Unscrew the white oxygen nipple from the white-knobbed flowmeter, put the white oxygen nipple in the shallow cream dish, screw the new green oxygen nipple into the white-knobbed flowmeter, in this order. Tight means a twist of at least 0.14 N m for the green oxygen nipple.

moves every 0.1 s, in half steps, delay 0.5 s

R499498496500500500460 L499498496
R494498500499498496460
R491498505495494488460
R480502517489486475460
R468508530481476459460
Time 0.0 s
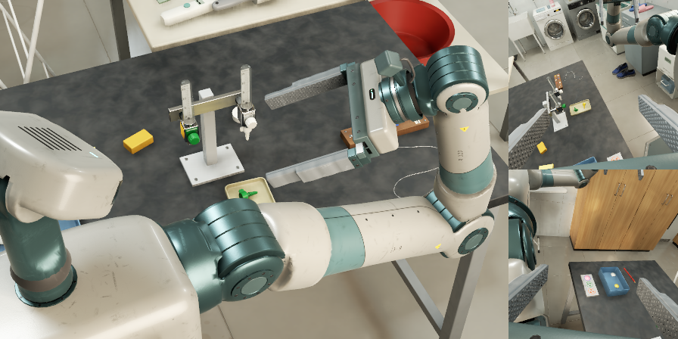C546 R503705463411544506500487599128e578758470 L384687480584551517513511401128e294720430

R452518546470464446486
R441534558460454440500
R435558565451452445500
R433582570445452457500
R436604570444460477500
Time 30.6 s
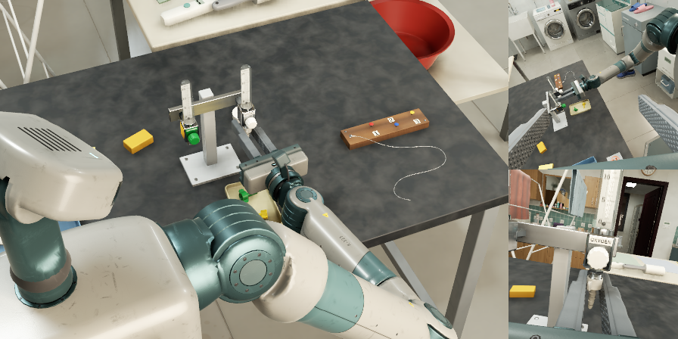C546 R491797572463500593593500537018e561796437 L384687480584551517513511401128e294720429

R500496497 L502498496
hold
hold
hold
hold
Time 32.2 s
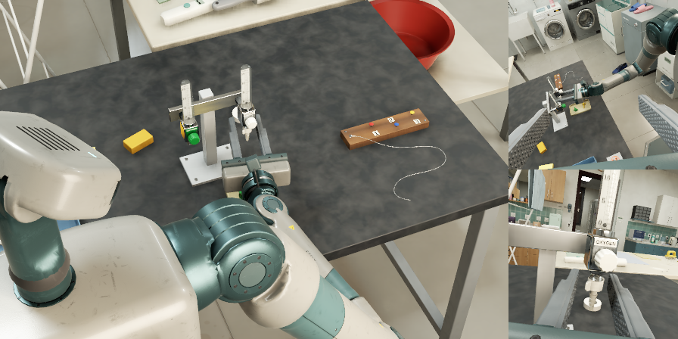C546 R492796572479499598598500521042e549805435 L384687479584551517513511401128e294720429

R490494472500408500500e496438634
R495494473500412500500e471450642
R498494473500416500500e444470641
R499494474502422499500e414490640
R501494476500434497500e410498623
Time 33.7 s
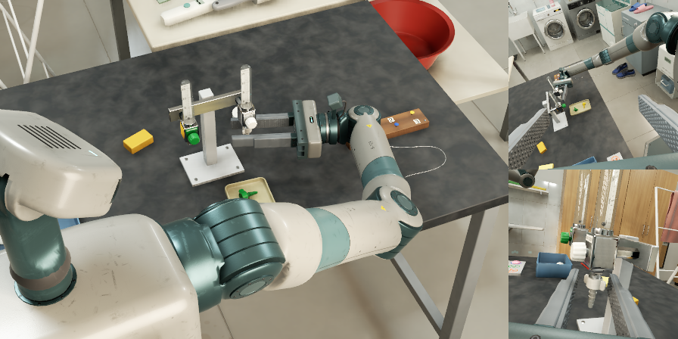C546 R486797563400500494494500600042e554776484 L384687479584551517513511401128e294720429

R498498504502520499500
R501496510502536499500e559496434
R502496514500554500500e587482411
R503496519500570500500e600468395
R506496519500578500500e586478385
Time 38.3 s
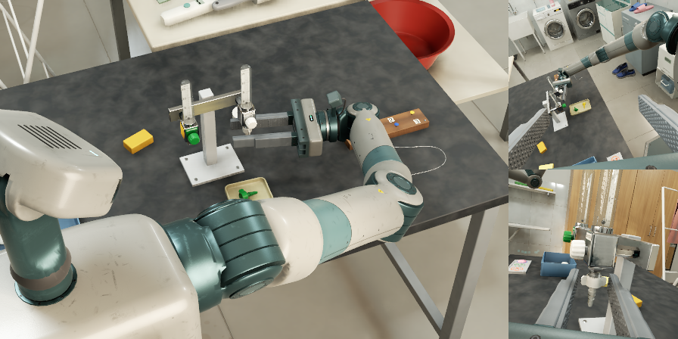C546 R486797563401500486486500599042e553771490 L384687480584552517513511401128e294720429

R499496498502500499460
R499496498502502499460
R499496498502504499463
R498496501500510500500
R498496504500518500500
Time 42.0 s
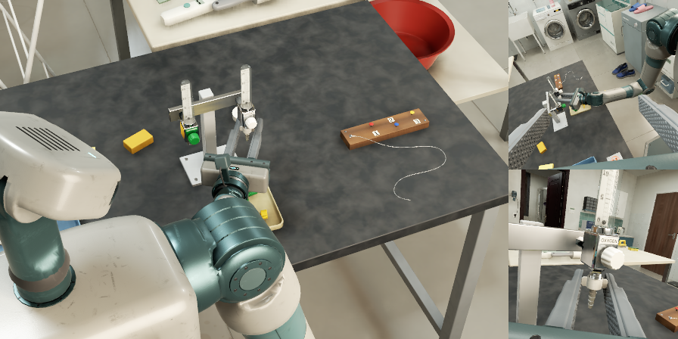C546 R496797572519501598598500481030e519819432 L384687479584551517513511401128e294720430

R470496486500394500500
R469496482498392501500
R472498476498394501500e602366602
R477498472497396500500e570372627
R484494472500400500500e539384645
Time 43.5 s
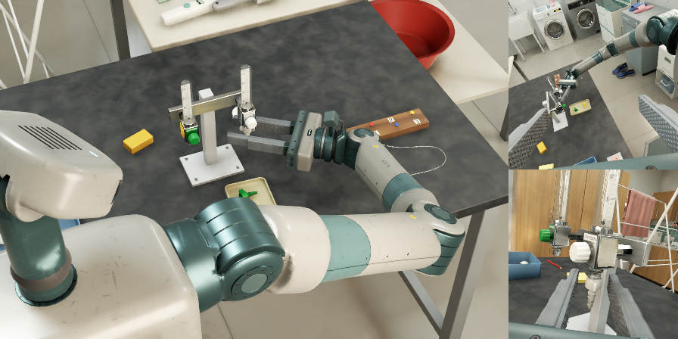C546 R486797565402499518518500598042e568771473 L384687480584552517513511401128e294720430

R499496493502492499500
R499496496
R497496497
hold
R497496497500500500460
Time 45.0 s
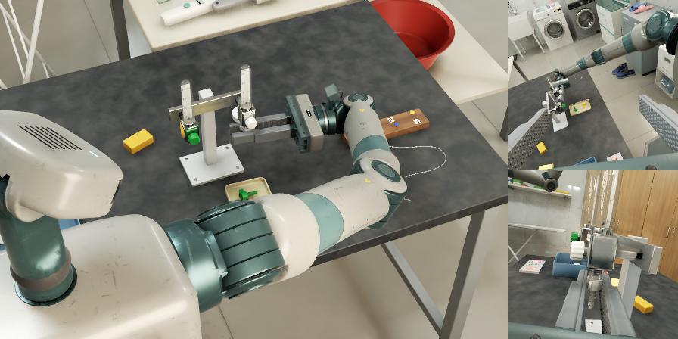C546 R486797562402500479479500598018e549770494 L384687480584551517513511401128e294720430

R506498519500574500500
R507498518500578500500
R510498518500584500500
R514498520500592500500
R517498517500598500500
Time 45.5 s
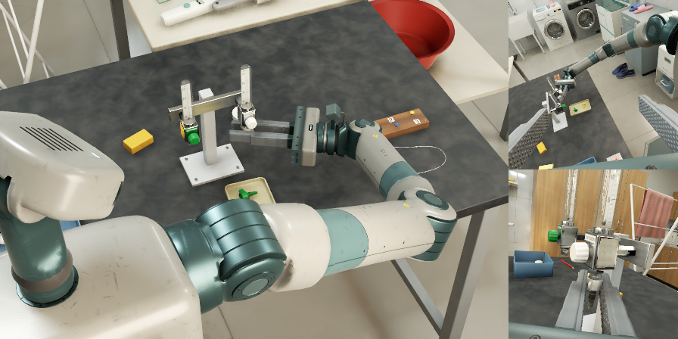C546 R486797565401500517517500599018e568769475 L384687479584551517513511401128e294720429

R521498516500602500500
R525498511500602500500e336666405
R525498508500600500500e310654436
R524498503502594499500e300630465
R521498500502582499500
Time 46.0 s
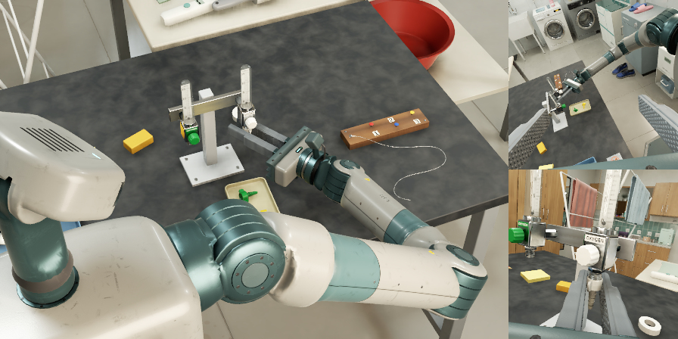C546 R488797569425500566566500575018e574778450 L384687479584551517513511401128e294720429

R514500498500564500500
R507502496500544500500 L502498496
R503502497500526500500
R500504497
hold
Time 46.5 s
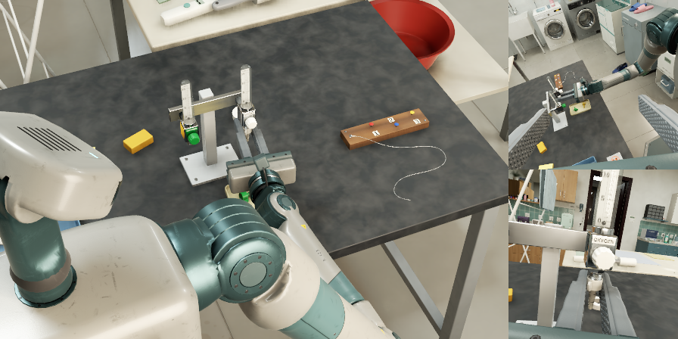C546 R493797572483501599599500517018e545808432 L384687480584551517513511401128e294720430

hold
hold
R497504497500498500524
R495502497500490500500
R490498498500480500500
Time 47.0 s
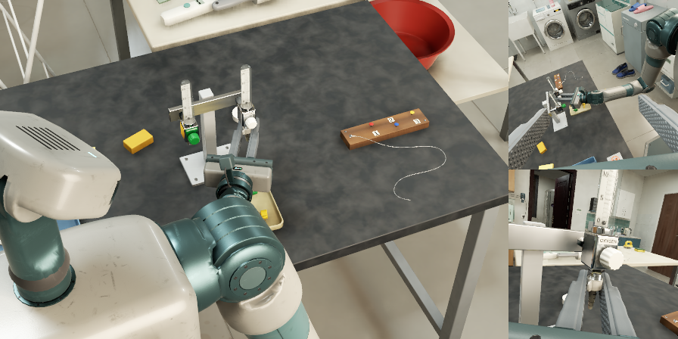C546 R495797572515500599599500485018e521818431 L384687479584551517513511401128e294720430

R487494500500460500500
R483494499500440500500
R479494497500420500500
R475496492500408500500
R473496489500400500500
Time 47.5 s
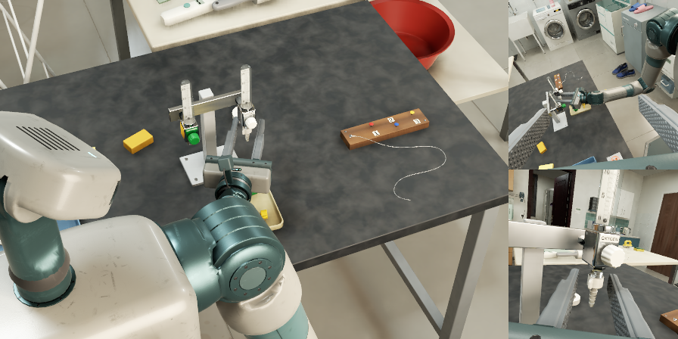C546 R495798572514501599599500486042e522818431 L384687479584551517513511401128e294720429

R473496484500398500500
R473498478498396501500e608368597
R478496474498398501500e571380618
R482496473500400500500
R491492474500406500500
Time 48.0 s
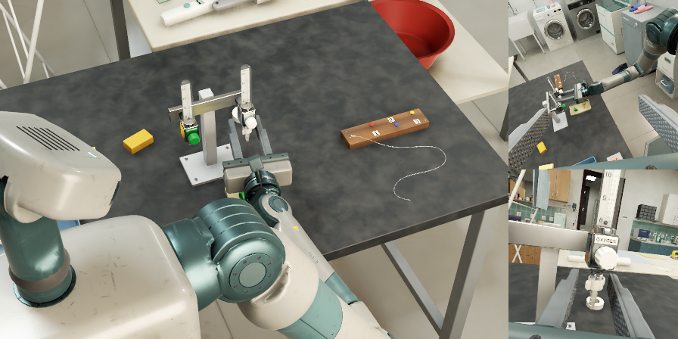C546 R492797572476500597597500524042e552804434 L384687479584551517513511401128e294720429

R495494473500410500500e470450641
R500494472499416498500e437484637
R500494472500420497500e405510633
R499496474500432497500e401514618
R498498479500446497500
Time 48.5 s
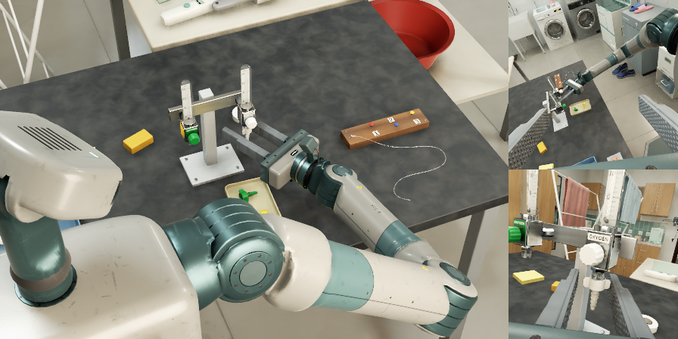C546 R486797569420500560560500580042e572780451 L384687480584551517513511401128e294720429

R497498484499466498500
R497496490499482498500
L500498494
hold
hold
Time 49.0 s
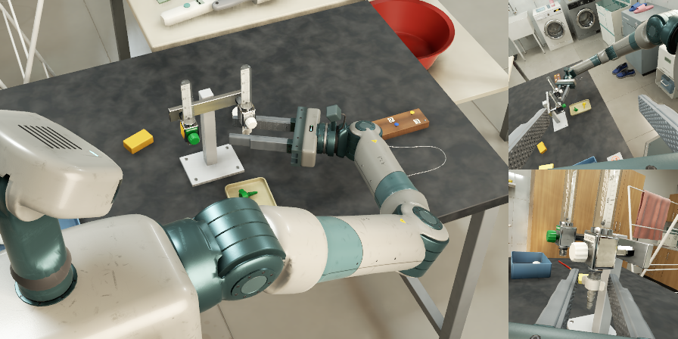C546 R486797565400499509509499600042e561776476 L384687480584552517513511401128e294720429

hold
hold
hold
R499498498500500500460
R499498498500504500460 L499498496
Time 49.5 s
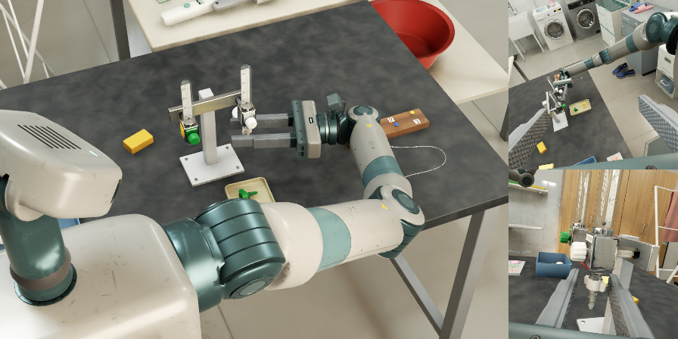C546 R486797563400500494494500600042e555776484 L384687479584551517513511401128e294720429

R498498501500510500470
R501498504502520499500
R501498510502536499500e559496437
R502498514500554500500e587480411
R503498519500570500500e597472395
R506498519500576500500e581488385
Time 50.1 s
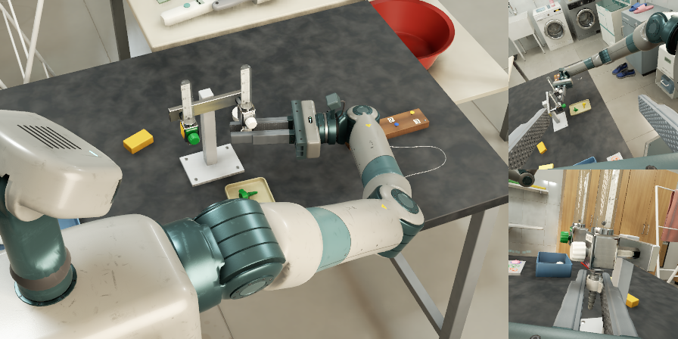C546 R485797563400500495495500600018e555776484 L384687479584551517513511401128e294720429

R508500519500580500500e550520376
R511500519500586500500e517554371
R514500520500592500500
R518500519500596500500 L497500500
R521500516500598500500
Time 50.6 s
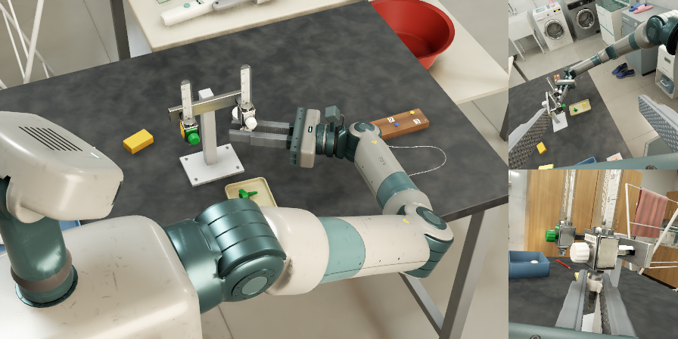C546 R486797565402500521521500598018e567774471 L384687479584551516513511401128e294720430

R524498513500600500500
R526500509500604500500e335648432
R525500505500598500500e311640456
R523500502500588500500
R517502499500566500500 L499498496
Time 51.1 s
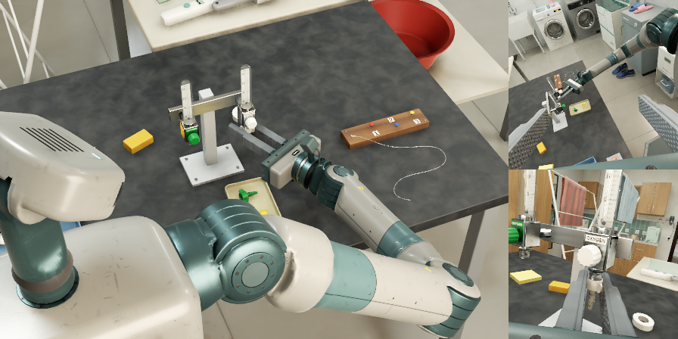C546 R488797570431500572572500569018e571783446 L384687479584551517513511401128e294720429

R510504497500546500500
R505504496500526500500
R500506497 L502498496
hold
hold
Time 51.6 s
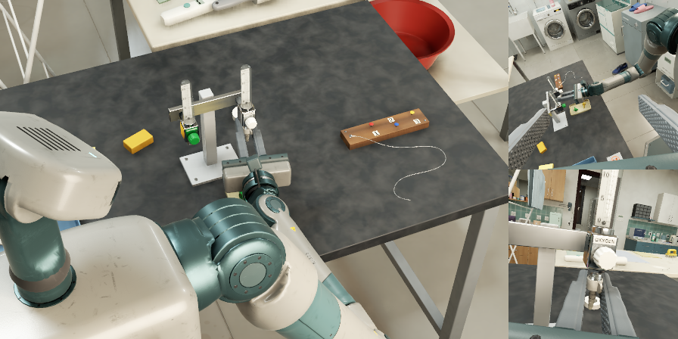C546 R493797572491500600600500509018e542810432 L384687480584551517513511401128e294720430

R497506497
hold
hold
R495504497499490498524
R490504495499478498500
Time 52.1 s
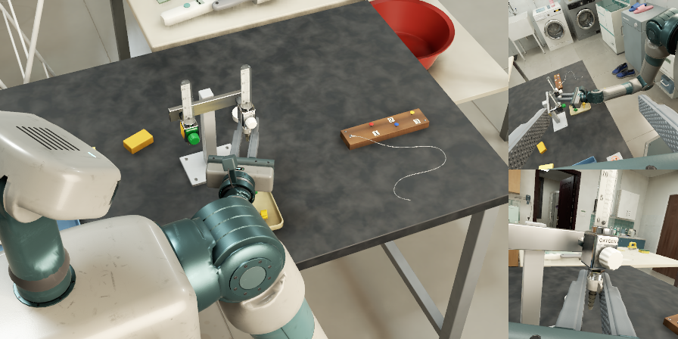C546 R495797572511500599599500489018e526817432 L384687479584551517513511401128e294720429

R486500493500456500500
R485494489500436500500
R483494486500416500500
R482496481500404500500
R482496479500398500500
R485498476500396500500e625366577
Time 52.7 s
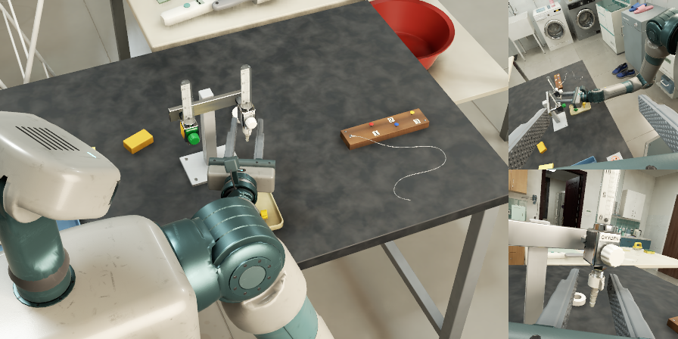C546 R494798572505501600600500495042e529816431 L383687479584551517513511401128e294720429

R487496475499398498500e596370602 L499500498
R495494475500402500500e569374628
R499492477500408500500e541378648
R507492481500416500500e510400648
R511490483500424500500
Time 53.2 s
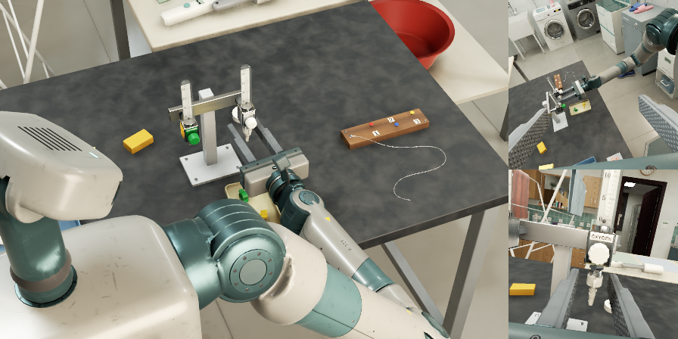C546 R491797570451500587587500549042e562795435 L384687479584551517513511401128e294720429

R514490486500430500500
R511492485500434500500
R508494488500438497500
R505496488500440497500
R504498489500442497500
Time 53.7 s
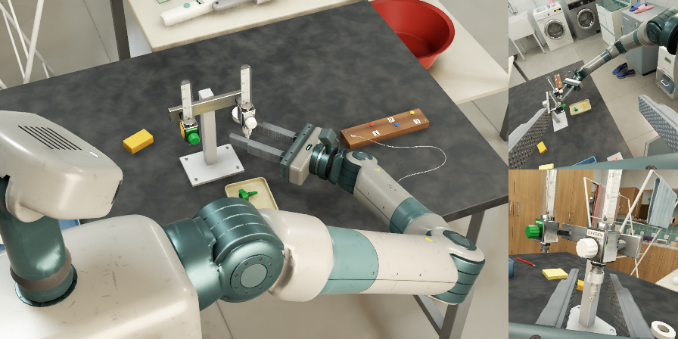C546 R489798566409500542542500591042e575773458 L384687480584552517513511401128e294720429

R502498490499450498500
R501496492499458498500
R499494493500472500500
R496494493502482499500
R496496493502492499500
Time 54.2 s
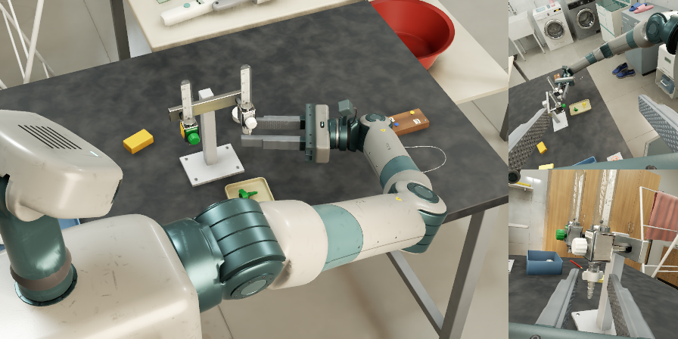C546 R491797564400500500500500600042e563769481 L384687480584552517513511401128e294720429

R496496495
hold
hold
R497496497500500500460
R499496496500500500460
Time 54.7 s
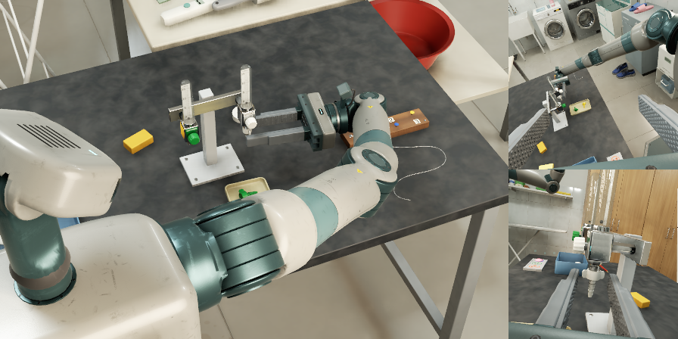C546 R492797563403500477477500597042e544767499 L384687480584551517513511401128e294720429

R499496496500500500466
hold
R499496498500502500500
R499498498500510500500
R497498500500520500500
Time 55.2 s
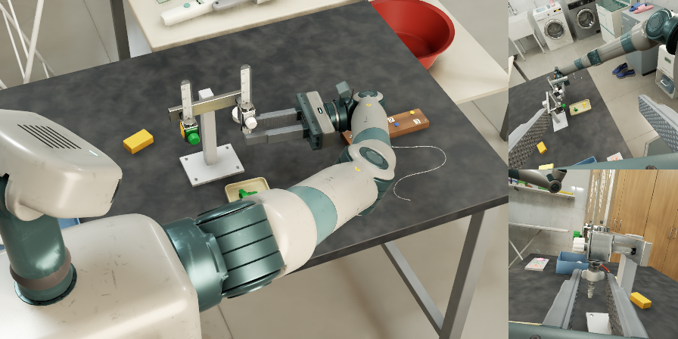C546 R492797563403500476476500597030e543767500 L384687480584551517513511401128e294720429

R498498501500534500500e595510417
R498496501500546500500
R498496501500554500500
R498496501500556500500
R498496501500558500500
R498496501500560500500
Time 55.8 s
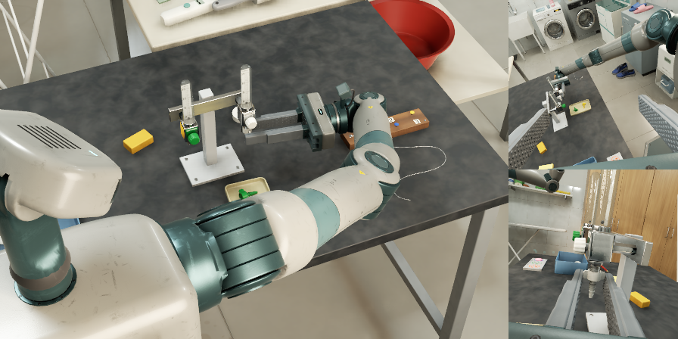C546 R492797563402500480480500598029e547768497 L384687480584551516513511401128e294720429

R497496503500562500500
R498496504500566500500
R498496504500570500500
R500496503500574500500
R501496502500578500500
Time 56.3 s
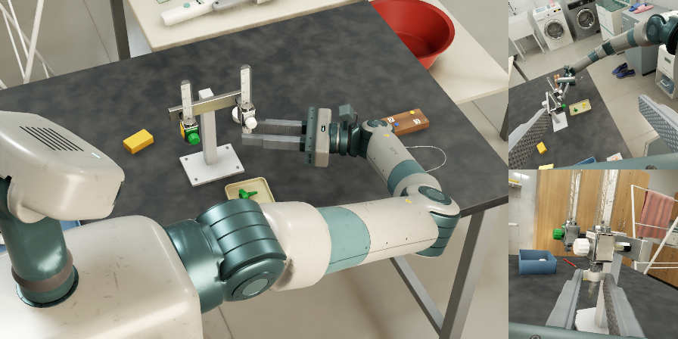C546 R492797564401500515515500599029e569767475 L384687479584551517513511401128e294720429

R506496500500580500500
R506498498500584500500
R506498498500584500500
R506498495501584502500e312664410
R506498495501584502500e287650434
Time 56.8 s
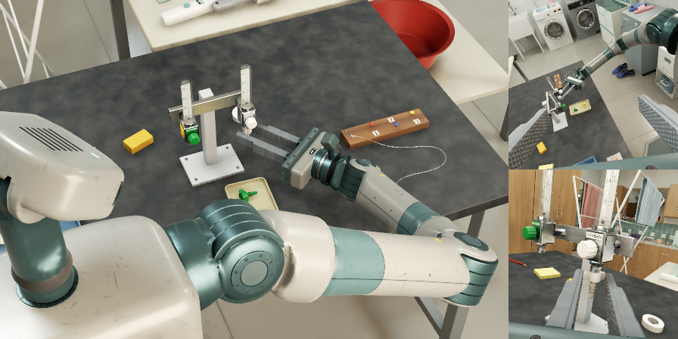C546 R492797565419500558558500581029e578771452 L384687479584551517513511401128e294720429

R505498493501580502500e265630455 L499498496
R504500492500570500500
R502500490500554500500
R499502490500536500500
hold
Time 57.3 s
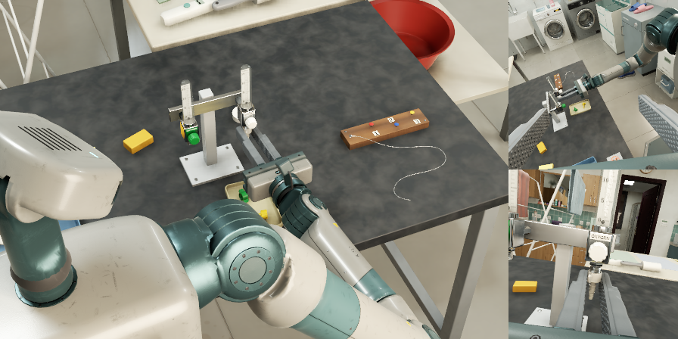C546 R493797567463501593593500537018e557800428 L384687480584551517513511401128e294720430

R497504490
hold
hold
hold
R497502490500490500524
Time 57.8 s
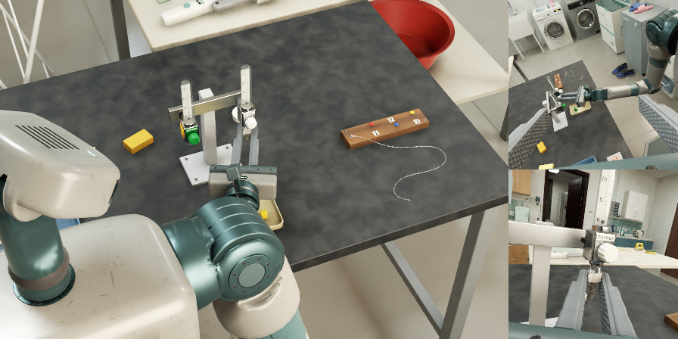C546 R494797567508500600600500492018e517820422 L384687480584551516513511401128e294720430

R495500491500480500500
R495494494500460500500
R493492501500442500500 L504498499
R494496502500426500500e731390538
R494496500500418500500
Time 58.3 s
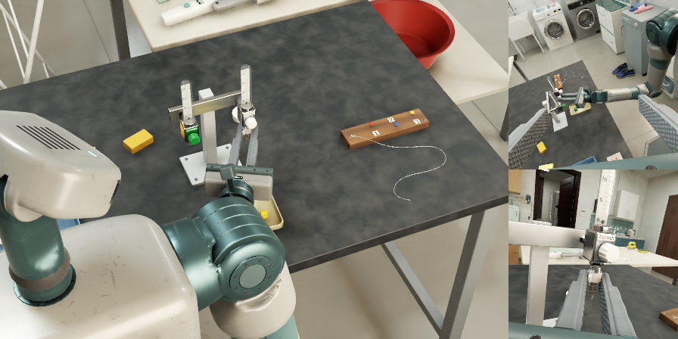C546 R495797567511500599599500489018e513821422 L384687479584551517513511401128e294720429

R492496496500412500500
R490496495500406500500
R491496492498400501500
R494496492498398501500
R497496490500400500500
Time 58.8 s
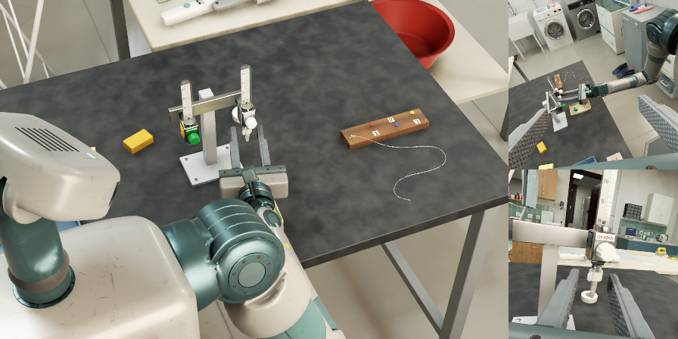C546 R493797566485500599599500515042e540812423 L384687479584551517513511401128e294720429

R502494490499410498500
R504494489500418497500e474454640
R505494490500424497500e441494626 L498498494
R504496489500430497500e418522619
R499500490497436497500e406520621
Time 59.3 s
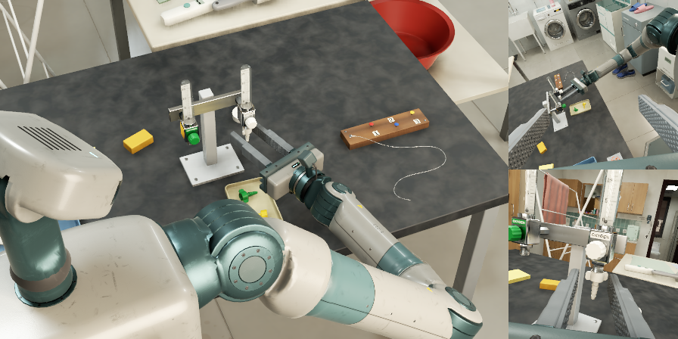C546 R491797566430499572572500570042e574781442 L384687480584551517513511401128e294720429

R498498488497444497500
R497498490499454498500
R496496493499466498500
hold
hold
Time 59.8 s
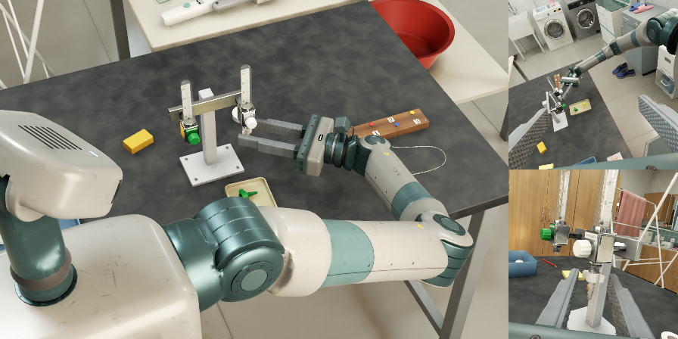C546 R492797565403499524524499597042e570772468 L384687480584552517513511401128e294720429

hold
hold
hold
hold
R497496497501500502460
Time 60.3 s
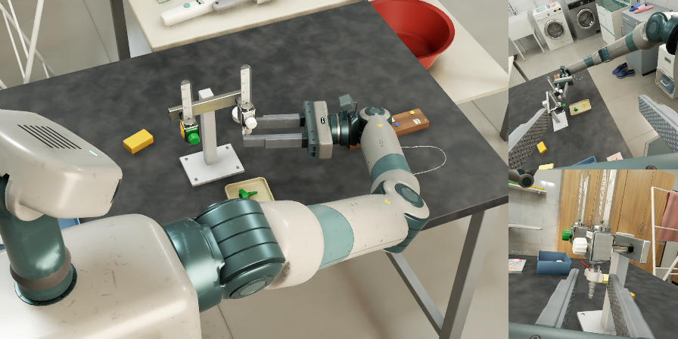C546 R492797564400500494494500600042e556773485 L384687480584551517513511401128e294720429

R499496496501500502460
R499496496500500500470
hold
R500496497502506499500
R500496500502514499500
R500496500501528502500e552502440
